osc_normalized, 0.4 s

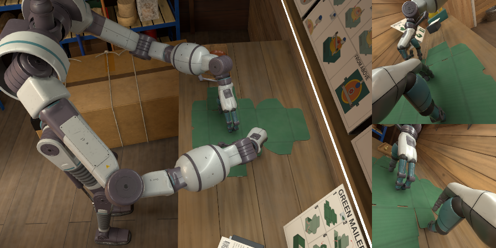R 791 -170 37, 19 24 -95, 55 78 30, 20, tips 19 29 154, 23 83 154, 9 54 93. L 681 20 22, 2 -1 -100, -30 96 -2, 105, tips 22 5 153, 30 -120 154, 6 -120 155. Base. Camera 535 -1178 1278, -2 69 -73, 100 -2 -5

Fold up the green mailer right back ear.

[0.001, 0.058, 0.156, 0.000, 0.000, 0.000, 0.93, 0.014, 0.024, -0.008, 0.000, 0.000, 0.000, 0.000, 0.000, 0.000, 0.000, 0.000, 0.000, 0.000, 0.000, 0.000, -0.83, 0.000, 0.000, 0.000, 0.000, 0.000, 0.000, -0.004, -0.007, 0.001, 0.000, 0.000, 0.000]
